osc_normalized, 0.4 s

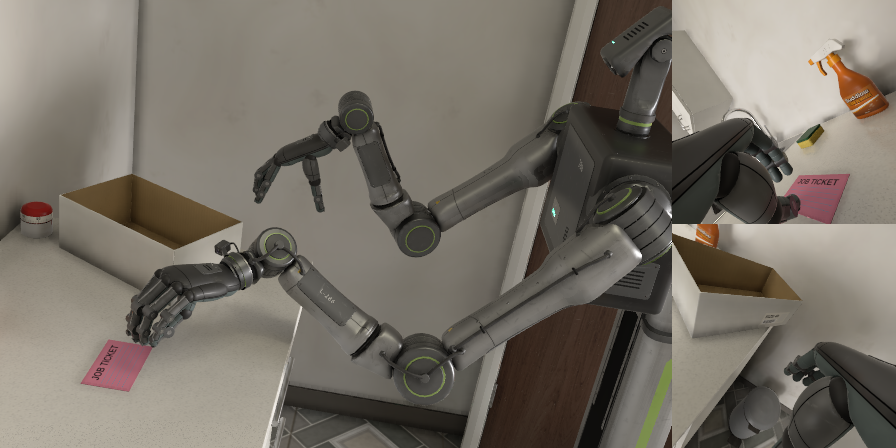R 703 -90 92, 0 0 -100, 100 0 0, 114, tips 18 -13 147, 25 124 148, 5 125 149, -15 125 145, -33 123 122. L 853 453 54, 42 42 -80, -57 -57 -60, 26, tips 18 -34 148, 25 -77 149, 5 -77 149, -15 -79 145, -33 -81 130. Camera 545 1534 783, 3 -91 -41, -99 -9 14

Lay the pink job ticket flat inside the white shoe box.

[0.002, 0.000, 0.000, 0.000, 0.000, 0.000, -1.00, 0.000, 0.000, 0.000, 0.000, 0.000, 0.000, 0.000, 0.000, 0.000, 0.000, 0.000, 0.000, 0.000, 0.000, 0.000, 0.229, 0.146, -0.004, 0.104, -0.105, -0.004, 0.54, 0.000, 0.000, 0.000, 0.000, 0.000, 0.000, 0.000, 0.000, 0.000, 0.000, 0.000, 0.000, 0.000, 0.000, 0.000]
